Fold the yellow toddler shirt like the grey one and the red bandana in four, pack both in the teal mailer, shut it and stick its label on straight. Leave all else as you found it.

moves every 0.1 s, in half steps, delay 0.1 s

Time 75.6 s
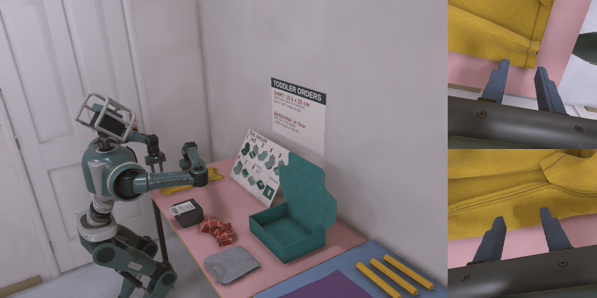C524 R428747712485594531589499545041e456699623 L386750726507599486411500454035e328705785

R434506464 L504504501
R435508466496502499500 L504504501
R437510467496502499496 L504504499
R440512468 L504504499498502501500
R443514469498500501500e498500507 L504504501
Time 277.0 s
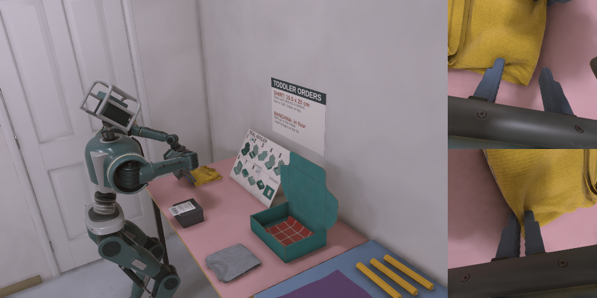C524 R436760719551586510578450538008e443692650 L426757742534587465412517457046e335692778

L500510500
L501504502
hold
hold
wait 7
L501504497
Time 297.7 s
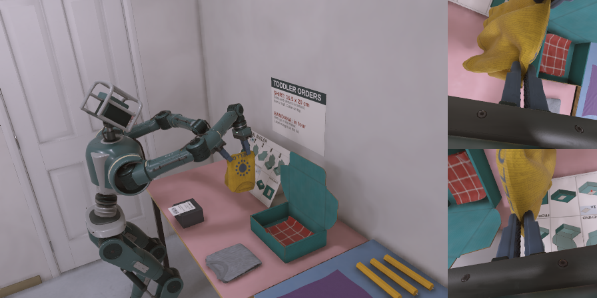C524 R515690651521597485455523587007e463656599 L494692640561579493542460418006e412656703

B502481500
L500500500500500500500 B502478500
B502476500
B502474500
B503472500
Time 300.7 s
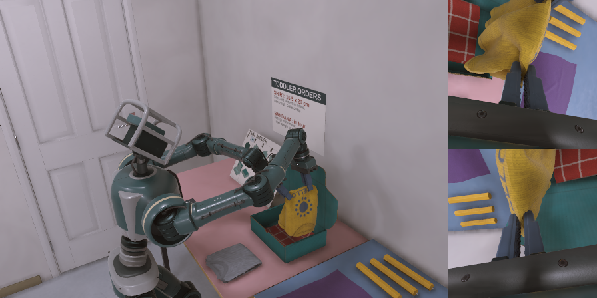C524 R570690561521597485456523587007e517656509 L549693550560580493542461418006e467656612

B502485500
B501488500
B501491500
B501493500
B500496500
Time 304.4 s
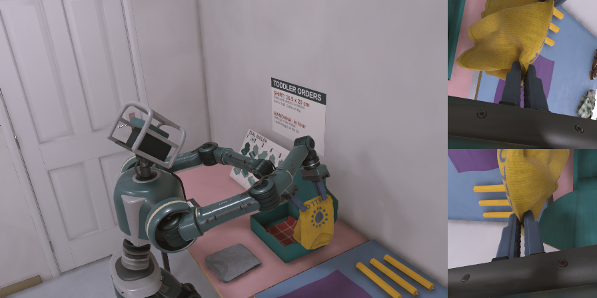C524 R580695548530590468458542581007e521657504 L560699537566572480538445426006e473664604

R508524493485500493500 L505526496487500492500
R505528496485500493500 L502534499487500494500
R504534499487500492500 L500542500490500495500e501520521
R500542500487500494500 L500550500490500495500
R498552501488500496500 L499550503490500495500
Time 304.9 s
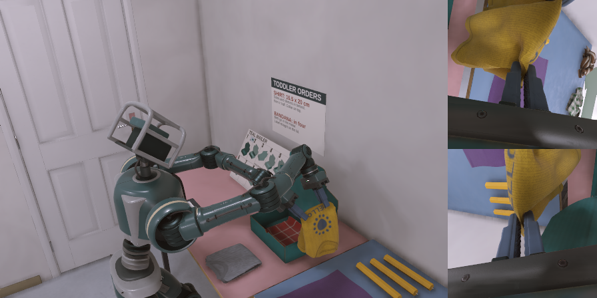C524 R581703547536583457462555574007e522660507 L560709536570566473535435433006e474671610

R499554503490500495500 L498544505490500495500
R499548504489500493500 L498536505492500494500
R498534505492500494500 L496524506494500496500
R495522510495500498500 L495514510
R491512518 L492508520
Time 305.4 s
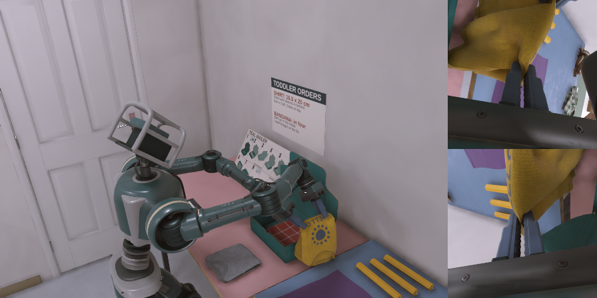C524 R580715548540577450464563569007e523666510 L559717538573561469532429437006e473677615

R488508526 L486508526e492496532
R483508531 L484508533e493494534
R481508536 L483504536e492498537
R481506541 L481504536e489498540
R479504543 L481504536
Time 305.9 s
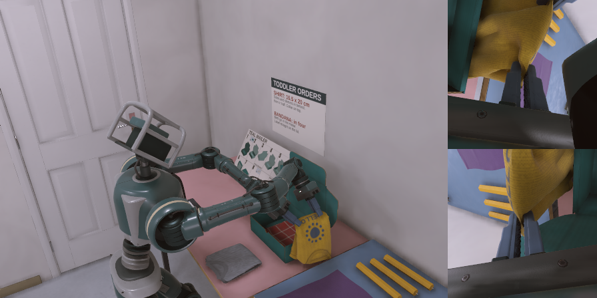C524 R576717557540577450464563569007e521667517 L555719547573561469532429437006e471676625

R479500542 L483502536
R481500536 L484500533
R491500522 L490500520
R498500507
hold
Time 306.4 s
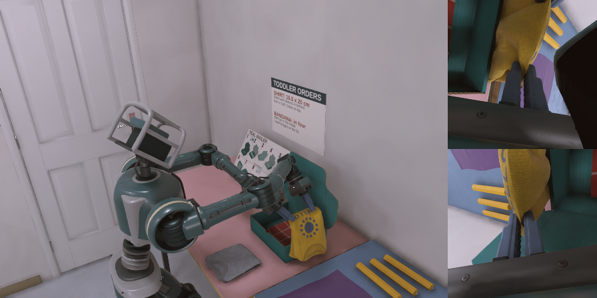C524 R572717565540577450464563569007e520668524 L552719554573561469532429437006e468677632

R499500498
hold
hold
hold
hold
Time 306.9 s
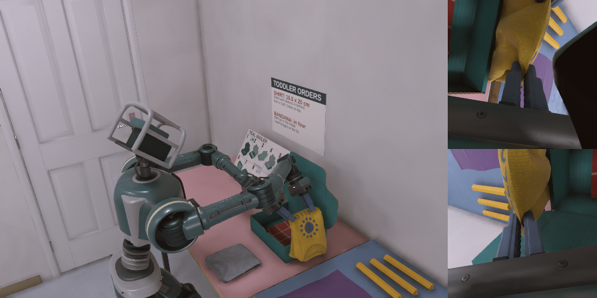C524 R572717565540577450464563569007e520668524 L552719553573561469532429437006e468677632

hold
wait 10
R495502510 L495502510
R491504522503500501500 L490504520501498502500
R488506527 L488506527
R488508527503500501500 L488506527503500501500e490492520
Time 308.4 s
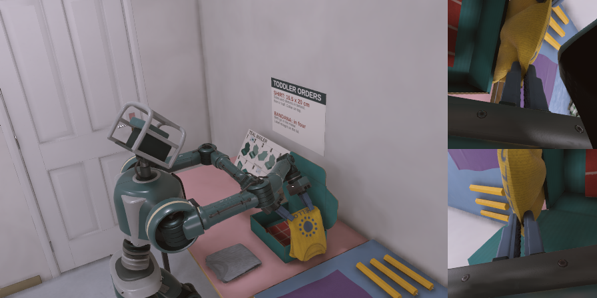C524 R571717568539578451464562570007e519668526 L551720556572562470533430437006e467677634

R487510530503500501500 L488508527
R486510533503500501500 L487508530503500503500
R487510534503500503500 L486510533503500503500
R485510535505500502500 L486510533504500501500
R485512535 L484512533503500503500
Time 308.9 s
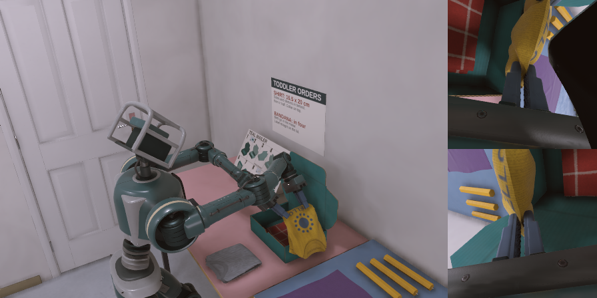C524 R568720576538580453463559571007e516670533 L547722564571564471534432435006e464676640

R484514533503500501500 L484512533503500503500
R482514534505500502500 L484512533505500502500e485490522
R485514535508500504500 L483514531508500504500
R484514533508498504500 L485512531508500504500
R483518531508498504500 L485516531508500504500
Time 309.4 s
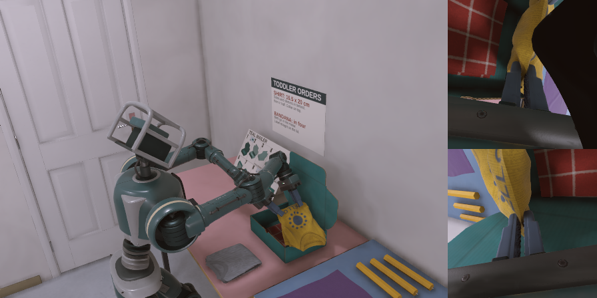C524 R563724586536583457462555574007e512673541 L543726573570567474536437431006e460675647

R485518531508500504500 L485516531506498504500
R487516530508500504500 L484516527506500504500
R487516528508500504500 L486516526508500504500
R488516526506500504500 L488514526508500504500
R489516523505500502500 L490514520506500504500
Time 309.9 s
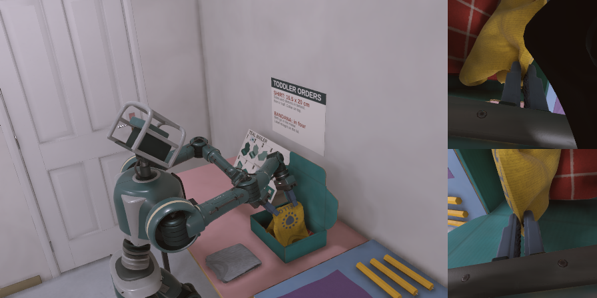C524 R559729594533587463459548578007e509676546 L539730581567571479538443427006e457675651

R490512519505500502500 L491512518505500502500e494492506
R495508510 L495506510503500501500
hold
L500500500
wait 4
R502486495 L502488495
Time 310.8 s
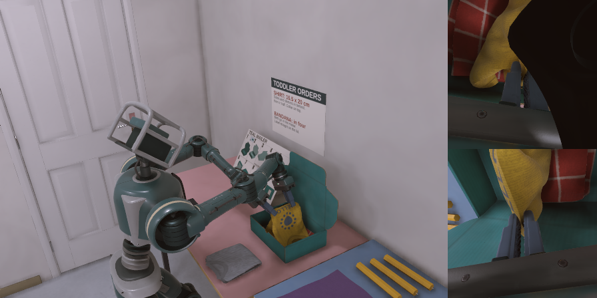C524 R557731597531588465459546579007e506677549 L537732584566573481539445426006e455674653

R505474490502500499500 L505476490
R505468485 L506468487503500501500
R505468485503500501500 L506468487
R507466485 L508466487503500501500
R507464483 L507466485
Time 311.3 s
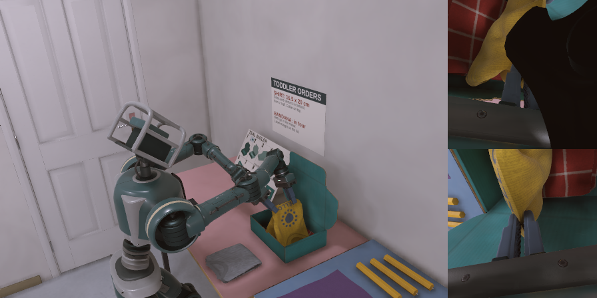C524 R559724594531589467459544580007e510672544 L539725582566573482539446425006e457669650

R508464480503500501500 L507464483502500499500
R508462480 L509462482502500499500e507470483
R508462480 L508464480503500501500e511472477
R510462480503500501500 L510462480e510480480
R510458480 L510456481e508478480
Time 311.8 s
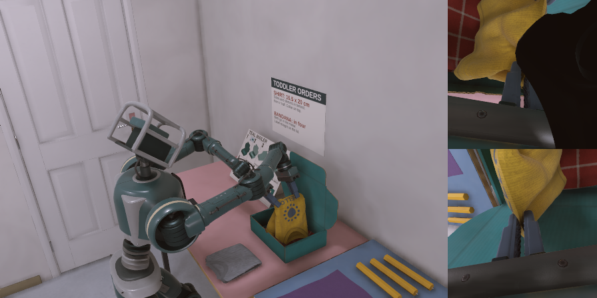C524 R561713589531590468458543580007e513666537 L541715577565574483540448424006e460663645

R511454477 L510452480
R509450478 L510450480
R510448475 L511448477
R510450475 L511454477
R512456473 L512460474
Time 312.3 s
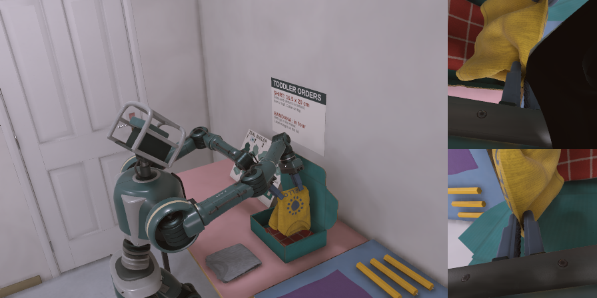C524 R564700583531590469458542580007e514659532 L544702571565574483540448424006e461657639

R513470470 L513474472
R516482467497500499500 L516486467499500498500
R518492462495500498500 L518496462497500497500e514496467
R521498457495500498500 L521500457495500498500
R521500452495500498500e510490462 L524500453495500498500
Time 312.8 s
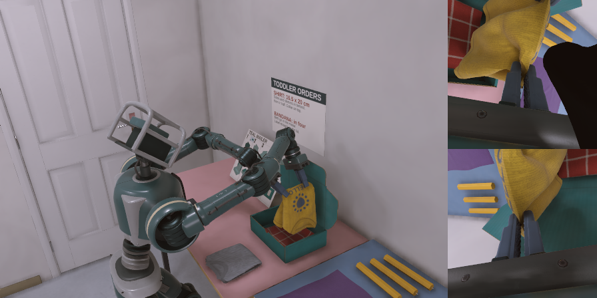C524 R568694575531589467458544580007e516657527 L547697563566573483539447425006e464656632

R524500449495502498500e508488461 L524500449494500496500
R526500446495502498500 L524500449494500496500
R526500446495500498500 L524500449494500496500
R524500449494500496500 L523500451494500496500
R522500454492500496500 L523502456492500496500
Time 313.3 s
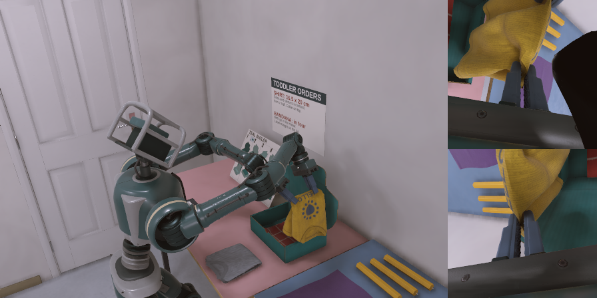C524 R575694559534586462460549577007e519655514 L555697548568570478537442428006e470659618

R521510457492500496500 L521512458492500496500
R521522458492500496500 L519524459492500496500e510516462
R517536464492500496500 L518536466492500496500
R512544474492500496500 L513542476492500496500
R506550487492500496500 L505548490492500496500
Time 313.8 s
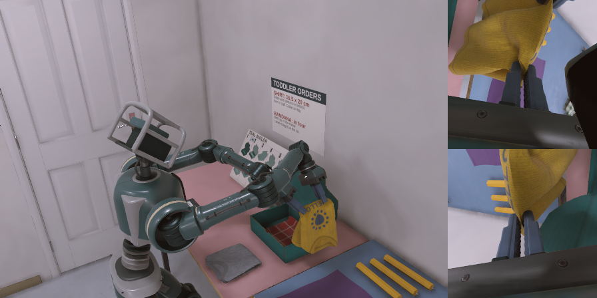C524 R580700548537582457462556574007e521658507 L560703537570566474536436432006e473665610

R501554497492500496500 L501552497492500496500
R501552502492500496500 L499552503494500496500
R499548504492500496500 L497548503494500496500e501526515
R496536508 L496538508495500498500e499516515
R495526510497500499500 L495526510495500498500
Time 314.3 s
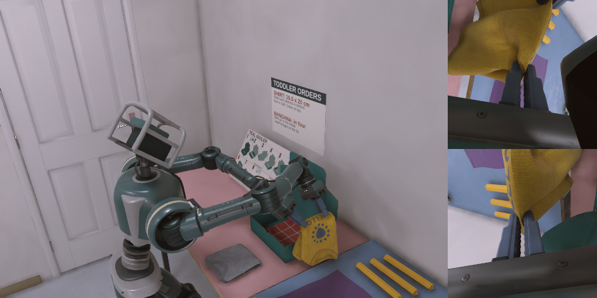C524 R581713547539578451464562570007e522663509 L560715537572562470533431436006e473672612

R493520517 L493520515497500499500
R490516525 L489516523
R485512531 L487512530
R481510536 L485512535
R481508541 L482510540e491496539
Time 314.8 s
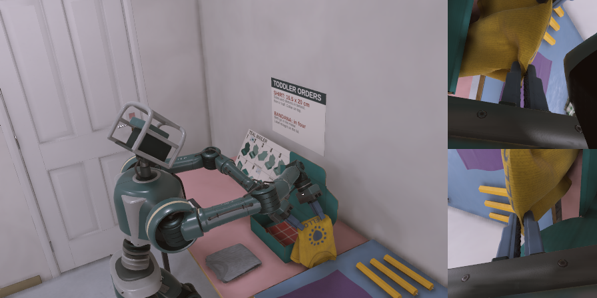C524 R578718553540577451464563569007e522666514 L558721542573561469533429437006e472675619

R481508543 L481506541
R481504543 L481502541
R482502540 L482502538
R488500526 L489502523
hold
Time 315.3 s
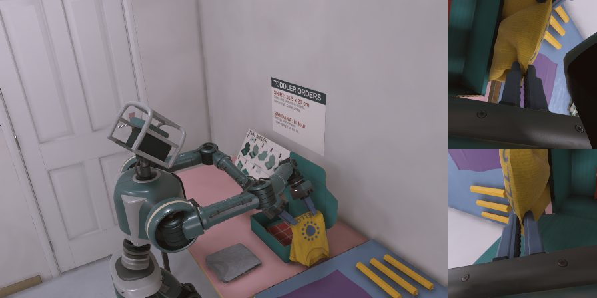C524 R573720565540577451464563569007e519668525 L552723554573561469533429437006e469674631

L500500500
hold
hold
hold
hold
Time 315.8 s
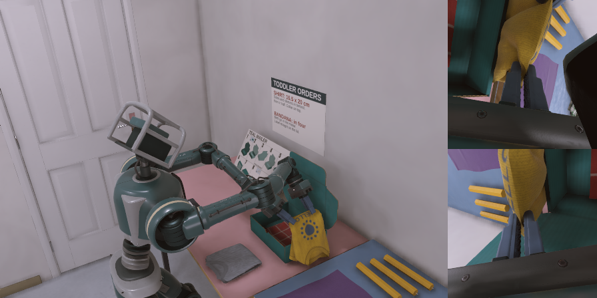C524 R573720565540577451464563569007e519668524 L552723554573561469533429437006e468674631

R498506507 L498506505
R495512517 L494512513
R491518522 L492516520503500501500
R489518523 L490516520e493498515
R490520520503500501500 L491518522
R491520522 L491518522501500502500
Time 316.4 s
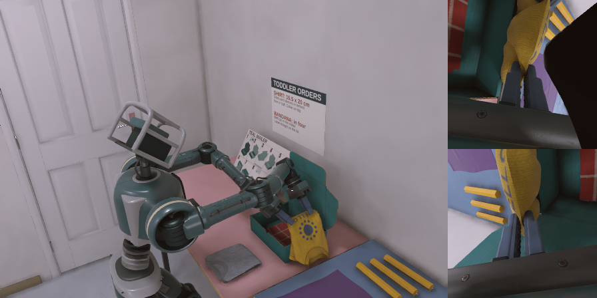C524 R571724570540577451464562569007e518671529 L550726558572562470533430436006e467675635

R490522525 L489520523503500501500
R488524526503500501500 L489522523503500501500
R488524526 L489522523503500501500
R488524526503500503500 L489522523505500502500
R488526526506498504500 L487524524506500504500
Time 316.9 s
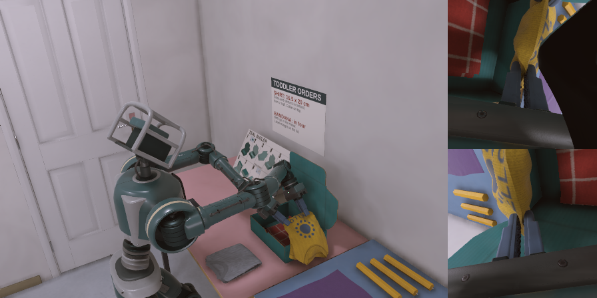C524 R568730576539579452464561571007e516674534 L548731564572563471534432435006e465677639

R488528526510498503500 L487526524508500504500e498496505
R488528526510500505500 L489526523510500505500
R490526525508500506500 L489524523508500506500
R489526523508500506500 L490522525508498506500
R487524524510500505500 L490520525510498505500
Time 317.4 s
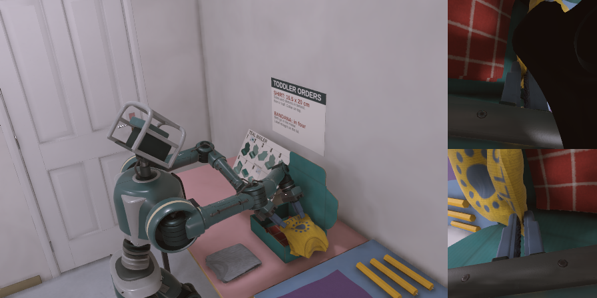C524 R565737583535584458461554575007e514678538 L545738570569568475536438430006e464677641

R488520526510500505500 L489516523510500505500
R488518526510500505500 L487514524510500505500
R488516526510500505500 L487514524510500505500
R489514523510500505500 L489512523508500506500
R489512523510500503500 L488508521508500506500e497486503
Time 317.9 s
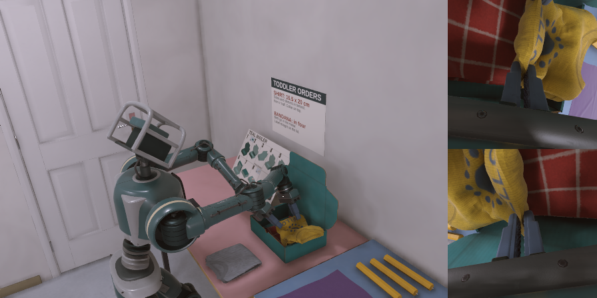C524 R561743590531589467458544580007e512682541 L541743577566574483539448424006e462676644

R490508520508500504500 L490506519508500504500e497486503
R495504510 L495504510505500502500
R499502503
hold
L500500500
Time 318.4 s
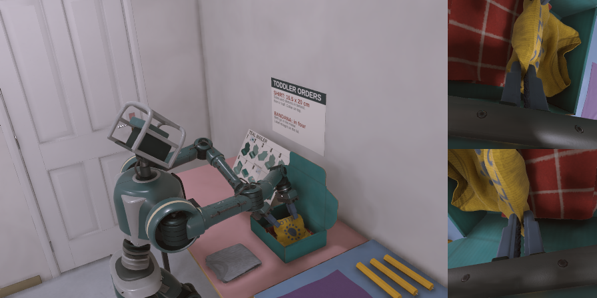C524 R559745593529591471458539582007e511682542 L540744580564576486541452422006e462674644

hold
hold
R498500507503500501500 L496500508501500502500
R495500515505500502500 L492500513503500503500
R490502519505500502500 L491502518505500502500
R490502519505500502500 L490504519505500502500
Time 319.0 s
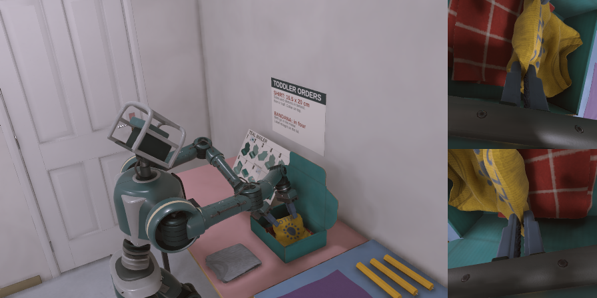C524 R558745596528592473457537583007e511683543 L538744583563577488541454421006e461673645

R490504520506500504500 L490504519505500502500
R490504520506500504500 L490504520506500504500
R490504520508500504500 L490506520508500504500
R490504520508500504500 L490506520508500504500e494488506
R490506520507500502500 L490508520506500504500e494488506
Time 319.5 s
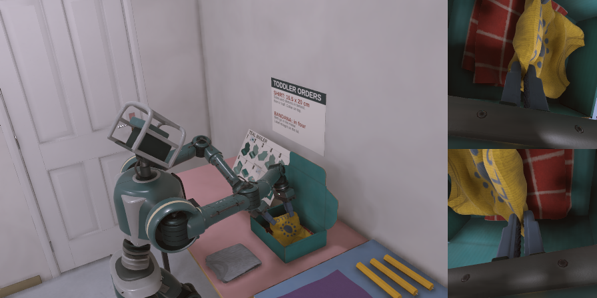C524 R556746601524595479456530585007e508684546 L536746588560579492542460419006e459671647

R490508520507500502500 L490510519506500504500e497494503
R492510520506500504500 L491510518508500504500e497496503
R491512518506500504500 L491510518507500502500e497496503
R493512515505500502500 L493510515505500502500
R494510513505500502500 L493510511505500502500
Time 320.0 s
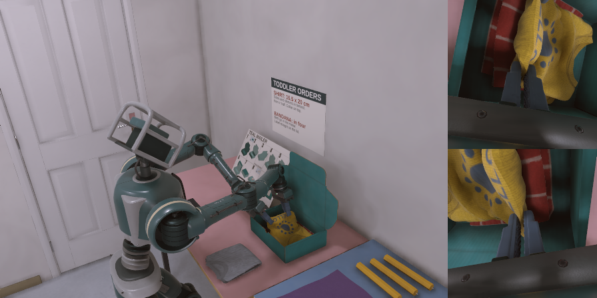C524 R553749606522596484455524586007e506686550 L533749593558581497543466417006e458670648

R496506508 L496506508
hold
L500500500
hold
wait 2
R499500503502498499500 L499500503
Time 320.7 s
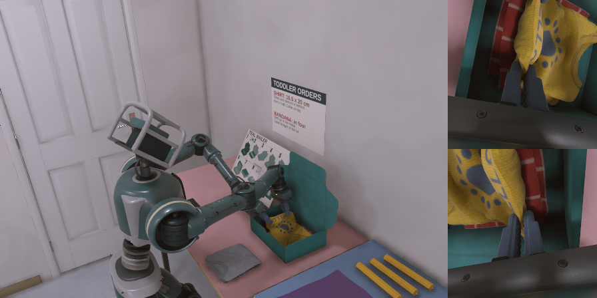C524 R553749607521597485455523586007e505686550 L533749594557582498544467416006e458670648

R498502505503498501500 L499502504503500501500
R496502506503500501500 L498502505
R496502506503500501500 L498502505503500501500
R499502503
hold
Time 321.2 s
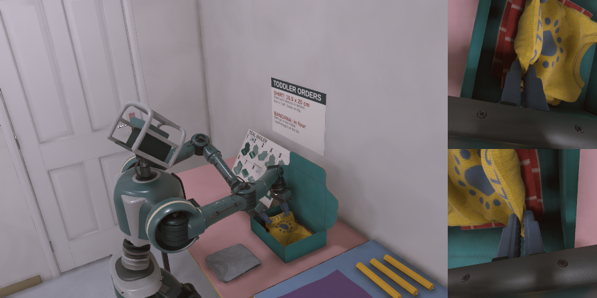C524 R552750608521597487454521587007e505686550 L532750595557582499544469416006e458670648

hold
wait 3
R500498500500500500507 L500500500500500500507
R498498501500502500520 L501498502500500500520
R498496501
L500498500
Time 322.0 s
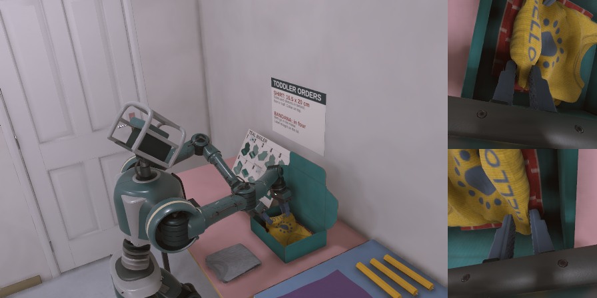C524 R552749609520597487455521587027e505686550 L532750596557582499544469416026e458670649

L500498500
hold
hold
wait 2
R499492504 L497494503
R496484508 L494486506
